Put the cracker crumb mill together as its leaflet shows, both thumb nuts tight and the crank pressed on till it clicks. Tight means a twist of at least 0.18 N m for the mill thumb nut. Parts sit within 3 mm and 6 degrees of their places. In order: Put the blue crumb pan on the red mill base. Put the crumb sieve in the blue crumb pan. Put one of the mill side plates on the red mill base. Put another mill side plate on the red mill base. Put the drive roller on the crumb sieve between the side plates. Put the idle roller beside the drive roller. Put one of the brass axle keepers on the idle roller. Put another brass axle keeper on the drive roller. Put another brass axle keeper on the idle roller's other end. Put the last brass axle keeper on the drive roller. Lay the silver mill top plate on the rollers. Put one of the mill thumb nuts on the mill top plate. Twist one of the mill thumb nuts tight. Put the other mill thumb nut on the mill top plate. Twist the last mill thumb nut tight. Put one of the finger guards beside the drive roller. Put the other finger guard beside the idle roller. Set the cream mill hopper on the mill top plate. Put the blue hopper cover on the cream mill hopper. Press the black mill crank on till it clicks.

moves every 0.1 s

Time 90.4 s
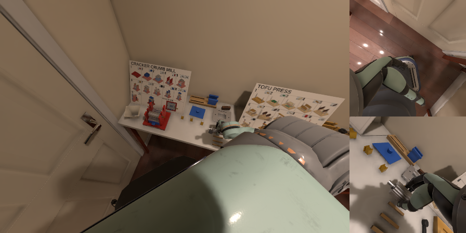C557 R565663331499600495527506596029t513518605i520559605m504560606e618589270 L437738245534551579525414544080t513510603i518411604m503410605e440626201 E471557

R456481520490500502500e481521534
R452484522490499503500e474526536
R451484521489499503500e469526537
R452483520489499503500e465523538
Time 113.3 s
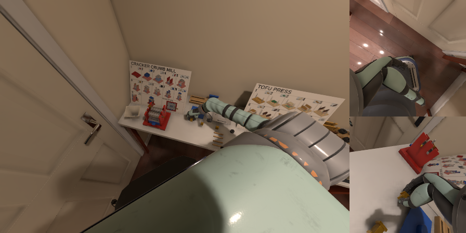C557 R531674355500600500402500522015t513525605i517553605m504553606e595604299 L437738245534551579525414544080t513510603i518411604m503410605e441626201 E471557

Rt500501499i500495500m500496499
Rt500504499i500498500m500498499
Rt501511496i500495498m500497498
Rt502518494i500493497m500495498
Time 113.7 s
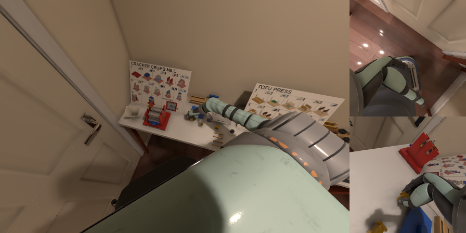C557 R531674355500600500402500522013t513526605i518552605m504551606e595604299 L437738245534551579525414544080t513510603i518411604m503410605e441626201 E471557

Rt502519493i500491496m500494497
Rt501517494i499490496
Rm500493497
hold
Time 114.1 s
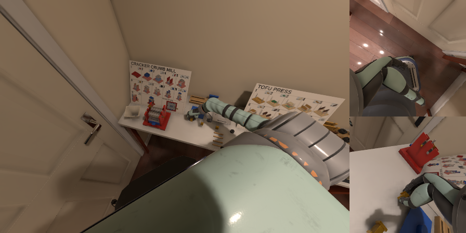C557 R531674355500600500402500522012t513527604i517552605m503551605e595604299 L437738245534551579525414544080t513510603i518411604m503410605e441626201 E471557

hold
R499492499
R498484500
R493474500499501500500
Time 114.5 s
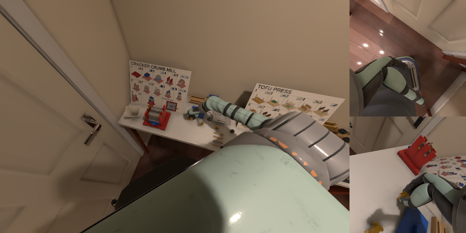C557 R530670355500600500402500522012t513527604i517552605m503551605e596603299 L437738245534551579525414544080t513510603i518411604m503410605e441626201 E471557

R485465500499502500500
R475460501500503500500e501492511
R467460501500503500500e493496514
R460463501500503500500
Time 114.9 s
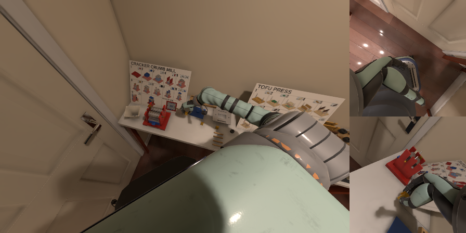C557 R518653356501600500404501526012t513527604i517552605m503551605e596599305 L437738245534551579525414544080t513510603i518411604m503410605e440626201 E471557

R457467501500503500500
R455471501
R453473501500501501500
R451476501500501501500
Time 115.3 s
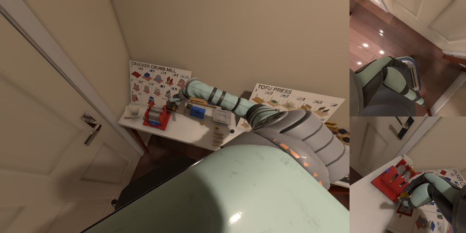C557 R498641356500600500404500529012t513527604i517552605m503551605e586599314 L437738245534551579525414544080t513510603i518411604m503410605e441626201 E471557

R450479500
R449483500e457504518
R449487500500499500500e454504515
R448493499500498500500t500516495
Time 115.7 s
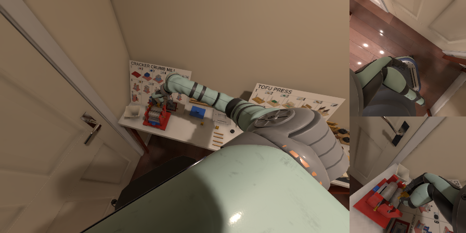C557 R475635356501600499404501528012t513527604i517552605m503551605e567600323 L437738245534551579525414545080t513510603i518411604m503410605e441626200 E471557

R450499498501498501500
R459507498501498501500
R472514498
R485514499
